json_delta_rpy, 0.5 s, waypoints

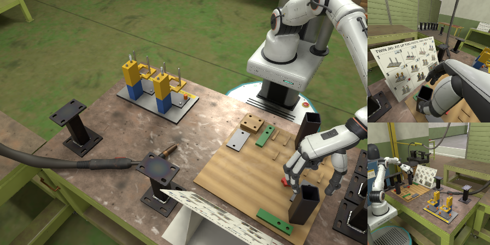R 750 368 206, 37 18 -91, 43 -90 0, 68, tips 21 22 177, 34 111 178, 9 111 178, -14 57 94, -31 55 85. Base. Camera 1274 324 981, -52 -40 -76, -57 82 -5

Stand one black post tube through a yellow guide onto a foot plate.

{"arm": {"position": {"x": 0.4, "y": -2.1, "z": 0.6}, "thumb": {"thumb_x": 0.2, "thumb_y": -0.3, "thumb_z": 0.1}, "index": {"index_x": 0.0, "index_y": 0.1, "index_z": 0.5}, "middle": {"middle_x": 0.0, "middle_y": 0.2, "middle_z": 0.1}, "ring": {"ring_x": 0.0, "ring_y": 0.0, "ring_z": 0.2}, "little": {"little_x": 0.3, "little_y": 0.0, "little_z": 0.0}}, "base": {"forward": 0.1, "left": 0.0, "turn_left": 0.0}}
